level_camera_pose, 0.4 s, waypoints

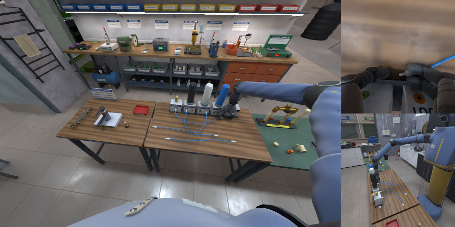R 515 850 710, 0 100 0, -99 0 12, 40, tips 0 -32 159, 15 30 160, -15 31 160. Base. Camera 858, 0 74 68, 100 1 0
R629712428500600500401500512040t500500500i500500500m500500500 B500500500

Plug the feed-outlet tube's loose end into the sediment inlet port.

R629713421499600500400499502040
